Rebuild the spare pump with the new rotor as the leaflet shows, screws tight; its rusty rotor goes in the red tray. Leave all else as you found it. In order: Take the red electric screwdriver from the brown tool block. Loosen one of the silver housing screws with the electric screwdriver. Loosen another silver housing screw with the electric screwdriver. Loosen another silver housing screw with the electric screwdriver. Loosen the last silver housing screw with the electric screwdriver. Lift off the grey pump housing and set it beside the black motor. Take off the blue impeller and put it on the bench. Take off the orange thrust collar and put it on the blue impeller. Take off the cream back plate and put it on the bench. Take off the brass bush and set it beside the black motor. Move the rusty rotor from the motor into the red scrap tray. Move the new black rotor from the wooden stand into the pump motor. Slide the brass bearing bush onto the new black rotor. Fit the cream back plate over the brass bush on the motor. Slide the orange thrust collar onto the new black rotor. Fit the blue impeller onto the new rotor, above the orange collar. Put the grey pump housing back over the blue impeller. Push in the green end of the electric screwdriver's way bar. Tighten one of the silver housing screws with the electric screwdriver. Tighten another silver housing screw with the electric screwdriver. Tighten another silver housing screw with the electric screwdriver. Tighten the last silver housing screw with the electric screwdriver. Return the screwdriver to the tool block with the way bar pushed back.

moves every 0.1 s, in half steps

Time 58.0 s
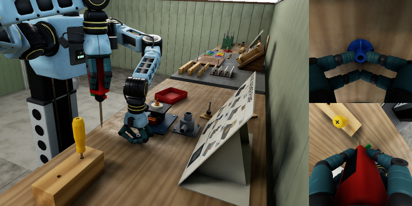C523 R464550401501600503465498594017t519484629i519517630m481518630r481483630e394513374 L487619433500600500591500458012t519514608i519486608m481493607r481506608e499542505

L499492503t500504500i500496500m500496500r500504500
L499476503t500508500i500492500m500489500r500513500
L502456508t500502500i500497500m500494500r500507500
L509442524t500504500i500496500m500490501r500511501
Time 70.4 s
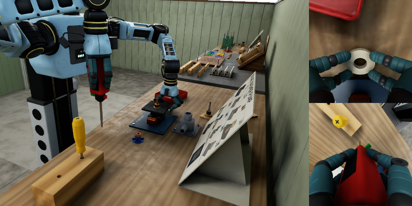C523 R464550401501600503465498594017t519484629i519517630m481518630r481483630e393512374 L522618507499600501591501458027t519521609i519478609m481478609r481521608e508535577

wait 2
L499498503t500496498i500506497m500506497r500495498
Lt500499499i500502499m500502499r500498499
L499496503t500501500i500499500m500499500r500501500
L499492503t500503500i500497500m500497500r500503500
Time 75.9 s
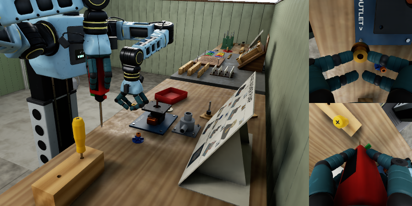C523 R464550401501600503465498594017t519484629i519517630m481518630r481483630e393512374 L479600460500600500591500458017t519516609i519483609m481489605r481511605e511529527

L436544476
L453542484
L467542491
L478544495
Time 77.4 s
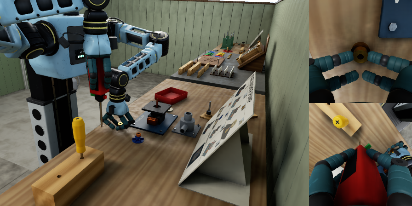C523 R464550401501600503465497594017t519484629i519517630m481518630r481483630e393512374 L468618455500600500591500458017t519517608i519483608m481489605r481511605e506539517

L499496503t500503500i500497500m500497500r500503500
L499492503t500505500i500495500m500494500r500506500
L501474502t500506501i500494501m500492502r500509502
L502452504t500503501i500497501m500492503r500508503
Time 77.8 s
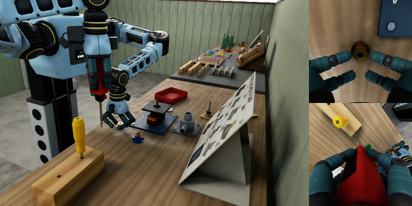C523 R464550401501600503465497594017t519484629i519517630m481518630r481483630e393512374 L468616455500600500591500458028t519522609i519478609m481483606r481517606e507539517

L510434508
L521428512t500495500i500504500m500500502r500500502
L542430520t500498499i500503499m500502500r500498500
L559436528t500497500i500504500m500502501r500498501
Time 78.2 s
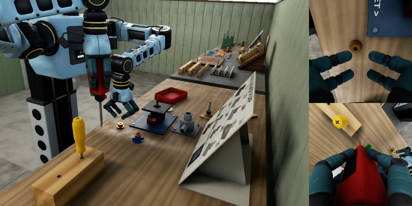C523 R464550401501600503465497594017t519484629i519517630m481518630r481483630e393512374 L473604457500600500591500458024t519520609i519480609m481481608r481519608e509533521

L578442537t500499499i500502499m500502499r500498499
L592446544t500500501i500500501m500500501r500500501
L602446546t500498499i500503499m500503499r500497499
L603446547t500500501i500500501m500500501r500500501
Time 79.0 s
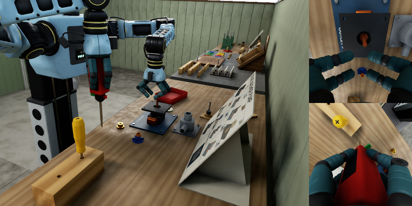C523 R464550401501600503465498594017t519484629i519517630m481518630r481483630e393513374 L504588470499600500591500458020t519518609i519482609m481482609r481518609e514524546

L521500512
hold
hold
hold
L496514502
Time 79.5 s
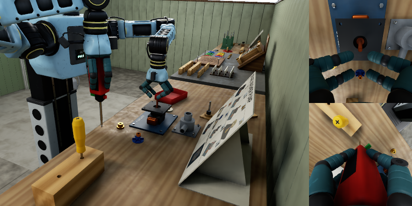C523 R464550401501600503465498594017t519484629i519517630m481518630r481483630e393513374 L505589471500600500591500458020t519518609i519482609m481482609r481518609e514525547

L496530502
L499540503
L499538503499500498500t500495500i500505500m500505500r500495500
L499526503e500506496
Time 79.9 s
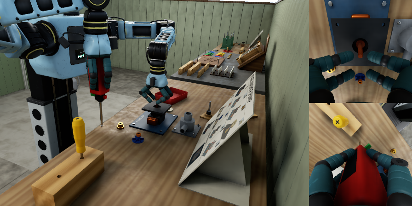C523 R464550401501600503465498594017t519484629i519517630m481518630r481483630e393513374 L505595471500600500591500458017t519517609i519483609m481483609r481517609e515527546

L497514503t500495500i500505500m500505500r500495500
Lt500495500i500505500m500505500r500495500
L499498503t500495500i500505500m500505500r500495500
Lt500495500i500505500m500505500r500495500
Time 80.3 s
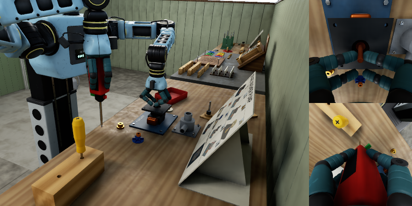C523 R464550401501600503465498594017t519484629i519517630m481518630r481483630e393512374 L505597471500600500591500458005t519510609i519489609m481490609r481511609e515527546

Lt500501500i500499500m500505500r500495500
Lt500499500i500501500m500503500
Lt500497498i500504497m500501498r500498498
Lt500495497i500507496m500503496r500497496
Lr500497496
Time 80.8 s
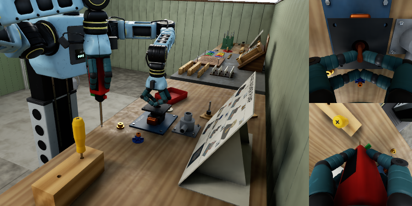C523 R464550401501600503465497594017t519484629i519517630m481518630r481483630e393512374 L505597471500600500591500458003t519509609i519490609m481493608r481506608e515527546

Li500507496m500504497r500497497
L499494503
L499478503
L499460503
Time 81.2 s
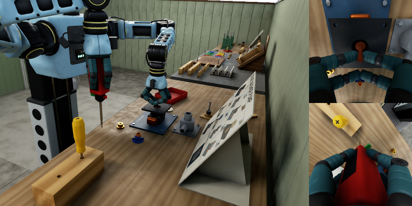C523 R464550401501600503465497594017t519484629i519517630m481518630r481483630e393512374 L505595471501600500591499458003t519509609i519490609m481494607r481506607e515527546

L497444503
L497440503
L499438507
L500442515
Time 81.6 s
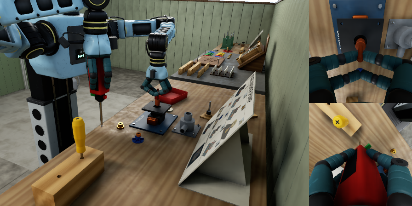C523 R464550401501600503465497594017t519484629i519517630m481518630r481483630e393512374 L505585471501600500591499458003t519509609i519490609m481494607r481506607e514523547

L503460540
L507482569
L511502596
L512510613
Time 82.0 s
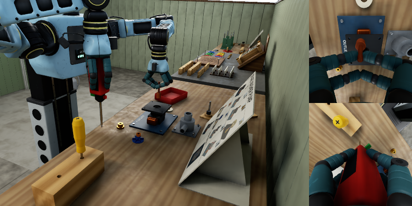C523 R464550401501600503465497594017t519484629i519517630m481518630r481483630e393512374 L507582483501600499591499458003t519509609i519490609m481494607r481506607e514522558

L514514621
L513514624
L513516624e449510615
L513516624
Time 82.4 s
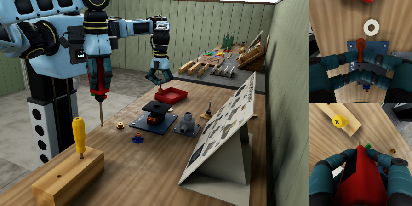C523 R464550401501600503465497594017t519484629i519517630m481518630r481483630e393512374 L510585505501600499591499458003t519509609i519490609m481494607r481506607e507524579

L512514622503498501500
L512514622
L512514618
L513514611
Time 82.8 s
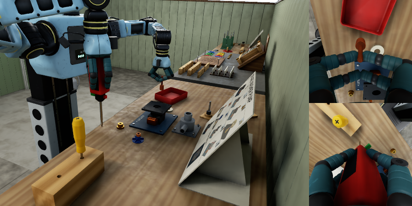C523 R464550401501600503465497594017t519484629i519517630m481518630r481483630e393513374 L512588526500600499591499459003t519509609i519490609m481494607r481506607e493528598

L510512594
L506508576
L504504547
L501500522
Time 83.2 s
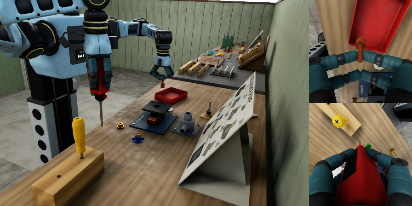C523 R464550401501600503465498594017t519484629i519517630m481518630r481483630e393512374 L514590538500600499591500459003t519509609i519490609m481494607r481506607e481530607

hold
hold
hold
hold
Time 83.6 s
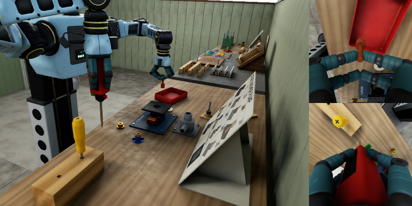C523 R464550401501600503465498594017t519484629i519517630m481518630r481483630e393512374 L514590538500600500591500459003t519509609i519490609m481494607r481506607e481531607

hold
B504500500
B514498499
B526496498
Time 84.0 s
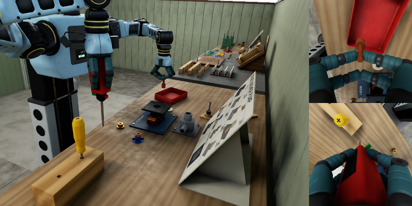C523 R466550400501600502465498594017t519484629i519517630m481518630r481483630e395512373 L516590537501600500591499459003t519509609i519490609m481494607r481506607e483531606

B532495498
B529496498
B517497499
hold
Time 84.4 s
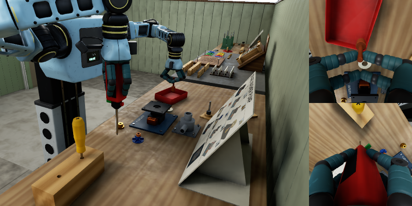C523 R477551392500600503466497594017t519484629i519517630m481518630r481483630e404512367 L527591529499600501591501458003t519509609i519490609m481494607r481506607e493531599

hold
hold
hold
hold
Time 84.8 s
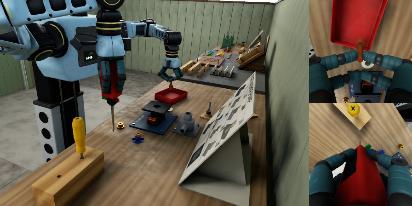C523 R474550394501600503466498594017t519484629i519517630m481518630r481483630e404512367 L525590530500600500591500459003t519509609i519490609m481494607r481506607e492531600

hold
hold
hold
hold
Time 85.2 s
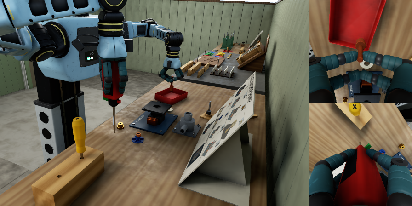C523 R474550393501600503466498594017t519484629i519517630m481518630r481483630e404512367 L525590530500600500591500459003t519509609i519490609m481494607r481506607e492531600

hold
hold
L502510499
L500520500
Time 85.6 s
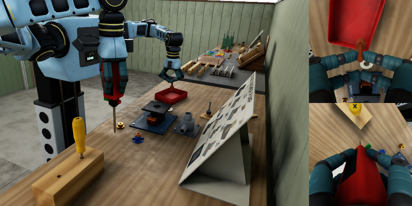C523 R475550393501600503466498594017t519484629i519517630m481518630r481483630e404512367 L525591530500600500591500459003t519509609i519490609m481494607r481506607e493531599

L498526501
L498526501
L498516501
hold
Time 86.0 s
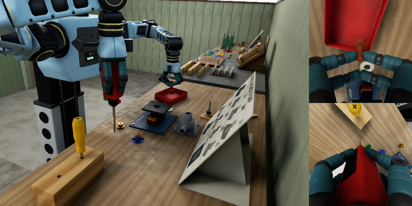C523 R475550393501600503466498594017t519484629i519517630m481518630r481483630e404512367 L525596530500600500591500458003t519509609i519490609m481494607r481506607e494531599

hold
hold
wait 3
L499498498
hold
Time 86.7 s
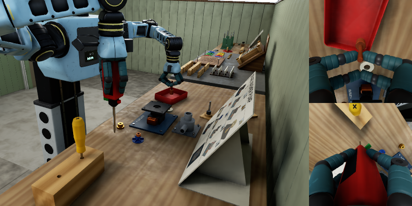C523 R475550393501600503466498594017t519484629i519517630m481518630r481483630e404512367 L525596530500600500591500459003t519509609i519490609m481494607r481506607e493531599

hold
hold
L494514505
L491530509499502498500
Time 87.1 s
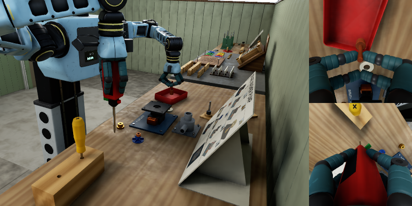C523 R475550393501600503466498594017t519484629i519517630m481518630r481483630e404512367 L525596530500600500591500459003t519509609i519490609m481494607r481506607e494531599

L493542508
L495542504
L496534502
L496524502
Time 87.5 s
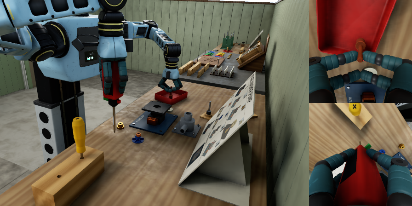C523 R475550393501600503466498594017t519484629i519517630m481518630r481483630e404512367 L525604531501600500591499458003t519509609i519490609m481494607r481506607e494532599

hold
L498502501
hold
hold
Lt500498499i500503498m500502499r500498499
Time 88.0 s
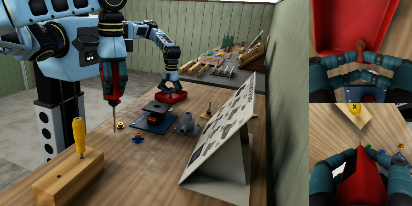C523 R475550393501600503466498594017t519484629i519517630m481518630r481483630e404512367 L525606531501600500591499458003t519509609i519490609m481494607r481506607e494532599

Lt500500501i500499500m500499500r500499500
Lt500502500i500498500m500498500r500502500
Lt500504500i500496500m500496500r500505500
Lt500508499i500493499m500492500r500509500
Lm500492501r500508501
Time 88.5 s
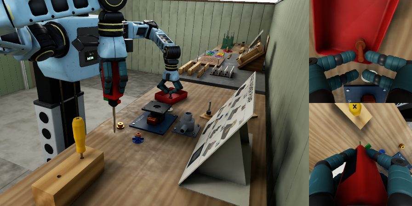C523 R475550393501600503466498594017t519484629i519517630m481518630r481483630e404512367 L525606531501600500591499458015t519515609i519484609m481488608r481512608e494532599

Lt500503500i500497500r500506501
hold
L498486501m500498501
L498466501
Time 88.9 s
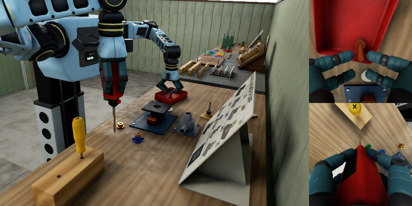C523 R475550393501600503466498594017t519484629i519517630m481518630r481483630e404512367 L525605530501600500591499458018t519517609i519482609m481484609r481516609e494532599

L507454492t500501500m500498501r500502501
L524452476m500499500r500502500
L546462452m500499500
L566476432
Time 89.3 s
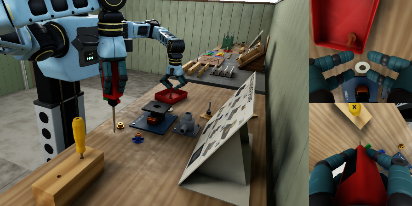C523 R474550393501600503466498594017t519484629i519517630m481518630r481483630e404512367 L530598525501600500591499458019t519518609i519482609m481482609r481518609e498531596

L579486419e589488421
L584490415500498500500e584486410
L584490415e575488406
L584492415i500499500e568492400
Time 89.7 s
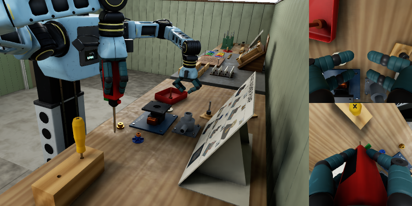C523 R475550393501600503466498594017t519484629i519517630m481518630r481483630e404512367 L545596510499600501591501459019t519518609i519482609m481482609r481518609e513529581

L586490414
L585490412
L580492416499500498500
L575492423
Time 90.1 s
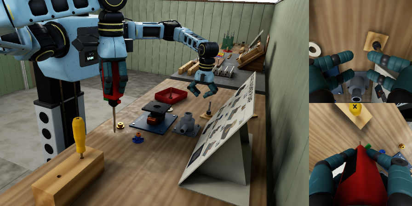C523 R475550393501600503466498594017t519484629i519517630m481518630r481483630e404512367 L560595495499600501591502459020t519518609i519482610m481482609r481518609e523528563

L560498439
L541506459
L522510481
L511506495
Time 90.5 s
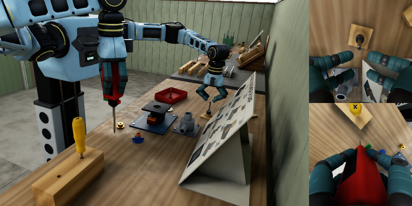C523 R475550393501600503466498594017t519484629i519517630m481518630r481483630e404512367 L567596487499600501591501459020t519518609i519482610m481482609r481518609e525530551

L503502501
hold
hold
hold
L495514504
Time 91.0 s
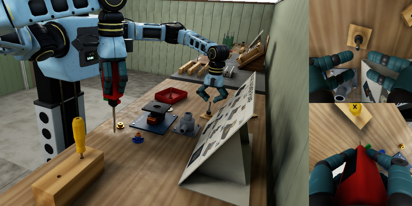C523 R474550393501600503466498594017t519484629i519517630m481518630r481483630e404512367 L568597487500600500591500459020t519518609i519482610m481482609r481518609e526530550

L493530508
L493540508
L494538505t500495500i500506500m500505500r500495501
L497524503
